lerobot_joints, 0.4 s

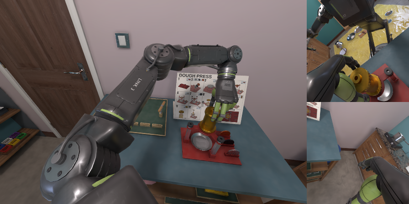R joints 61 69 -34 128 -110 95 -133, 423 -295 251, 0 0 -100, 100 0 0, 96, tips 15 -12 123, 21 106 124, 4 106 125, -13 107 122, -28 104 102. L joints 111 26 -117 56 148 -103 -114, 503 187 238, 0 1 -100, 78 62 1, 75, tips 15 -2 124, 24 -92 125, 6 -92 126, -10 -41 63, -22 -40 57. Torso joints 412. Base. Head 51 38. Camera 78 66 573, 50 61 -62, 77 -63 0
{"right_j1.pos": 60.9, "right_j2.pos": 68.8, "right_j3.pos": -33.8, "right_j4.pos": 127.5, "right_j5.pos": -110.4, "right_j6.pos": 95.2, "right_j7.pos": -133.0, "right_grip.pos": 100, "right_thumb_x.pos": 15.0, "right_thumb_y.pos": -12.0, "right_thumb_z.pos": 123.1, "right_index_x.pos": 21.1, "right_index_y.pos": 105.7, "right_index_z.pos": 124.2, "right_middle_x.pos": 4.0, "right_middle_y.pos": 106.3, "right_middle_z.pos": 125.3, "right_ring_x.pos": -12.5, "right_ring_y.pos": 106.7, "right_ring_z.pos": 121.6, "right_little_x.pos": -28.1, "right_little_y.pos": 104.4, "right_little_z.pos": 102.2, "left_j1.pos": 110.7, "left_j2.pos": 26.3, "left_j3.pos": -117.4, "left_j4.pos": 56.0, "left_j5.pos": 148.1, "left_j6.pos": -103.1, "left_j7.pos": -114.2, "left_grip.pos": 78, "left_thumb_x.pos": 15.1, "left_thumb_y.pos": -2.0, "left_thumb_z.pos": 124.5, "left_index_x.pos": 23.8, "left_index_y.pos": -91.6, "left_index_z.pos": 125.4, "left_middle_x.pos": 6.5, "left_middle_y.pos": -91.6, "left_middle_z.pos": 125.7, "left_ring_x.pos": -9.9, "left_ring_y.pos": -41.1, "left_ring_z.pos": 62.8, "left_little_x.pos": -22.0, "left_little_y.pos": -39.9, "left_little_z.pos": 56.7, "t1.pos": 411.8, "forward.pos": 0.0, "left.pos": 0.0, "turn_left.pos": 0.0, "pan.pos": 50.8, "tilt.pos": 38.1}

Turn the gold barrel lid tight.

{"right_j1.pos": 60.8, "right_j2.pos": 68.8, "right_j3.pos": -33.8, "right_j4.pos": 127.5, "right_j5.pos": -110.4, "right_j6.pos": 95.1, "right_j7.pos": -133.1, "right_grip.pos": 100, "right_thumb_x.pos": 14.9, "right_thumb_y.pos": -12.0, "right_thumb_z.pos": 123.1, "right_index_x.pos": 21.1, "right_index_y.pos": 105.6, "right_index_z.pos": 124.3, "right_middle_x.pos": 3.9, "right_middle_y.pos": 106.3, "right_middle_z.pos": 125.3, "right_ring_x.pos": -12.6, "right_ring_y.pos": 106.7, "right_ring_z.pos": 121.6, "right_little_x.pos": -28.2, "right_little_y.pos": 104.3, "right_little_z.pos": 102.2, "left_j1.pos": 113.4, "left_j2.pos": 45.4, "left_j3.pos": -111.1, "left_j4.pos": 81.2, "left_j5.pos": 139.3, "left_j6.pos": -70.7, "left_j7.pos": -65.0, "left_grip.pos": 78, "left_thumb_x.pos": 15.2, "left_thumb_y.pos": -2.0, "left_thumb_z.pos": 124.5, "left_index_x.pos": 23.7, "left_index_y.pos": -91.7, "left_index_z.pos": 125.4, "left_middle_x.pos": 6.5, "left_middle_y.pos": -91.3, "left_middle_z.pos": 125.7, "left_ring_x.pos": -9.9, "left_ring_y.pos": -40.3, "left_ring_z.pos": 66.1, "left_little_x.pos": -21.9, "left_little_y.pos": -40.0, "left_little_z.pos": 58.1, "t1.pos": 411.8, "forward.pos": 0.0, "left.pos": 0.0, "turn_left.pos": 0.0, "pan.pos": 50.8, "tilt.pos": 38.1}
